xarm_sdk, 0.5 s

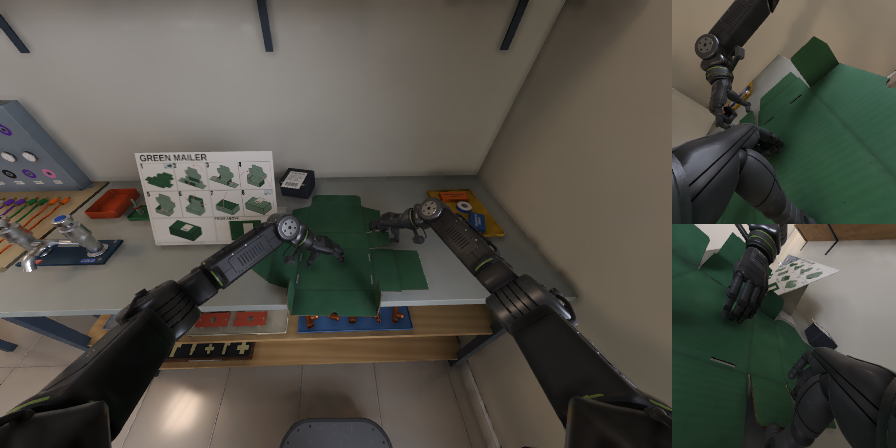R 637 -157 31, 10 17 -98, 47 86 19, 36, tips 10 4 94, 12 71 92, 5 36 63, -8 34 55, -18 33 50. L 543 29 13, 2 -4 -100, -16 99 -4, 81, tips 13 12 102, 18 -89 104, 4 -86 105, -10 -90 102, -23 -87 86. Base. Head 0 45. Camera 131 -2 595, 71 0 -71, 0 -100 0
right.set_servo_cartesian([636.7, -157.1, 30.6, 168.9, 0.3, 151.3])
right.set_gripper_position(384)
right.move_thumb(10.1, 4.4, 93.6)
right.move_index(12.4, 70.5, 92.2)
right.move_middle(5.1, 36.4, 62.6)
right.move_ring(-8.2, 33.8, 55.5)
right.move_little(-18.1, 32.8, 49.7)
left.set_servo_cartesian([543.0, 28.6, 12.8, -177.6, 0.9, -170.7])
left.set_gripper_position(850)
left.move_thumb(12.8, 11.9, 101.9)
left.move_index(17.6, -89.0, 103.8)
left.move_middle(4.0, -86.1, 105.4)
left.move_ring(-10.4, -89.9, 102.2)
left.move_little(-23.4, -87.0, 86.2)
base.move(0.0, 0.0, 0.0)
head.move(-0.3, 44.9)

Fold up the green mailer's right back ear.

right.set_servo_cartesian([637.0, -105.2, 61.0, 168.8, -0.1, 151.3])
right.set_gripper_position(319)
right.move_thumb(17.7, 10.8, 90.7)
right.move_index(12.8, 70.1, 91.8)
right.move_middle(5.1, 36.4, 62.7)
right.move_ring(-8.2, 33.8, 55.6)
right.move_little(-17.9, 32.7, 49.7)
left.set_servo_cartesian([541.2, 29.2, -0.2, -178.1, 0.3, -170.3])
left.set_gripper_position(756)
left.move_thumb(16.6, 4.5, 103.3)
left.move_index(17.7, -89.0, 103.8)
left.move_middle(1.7, -88.0, 107.0)
left.move_ring(-10.2, -90.4, 101.7)
left.move_little(-23.5, -87.5, 85.9)
base.move(0.0, 0.1, 0.0)
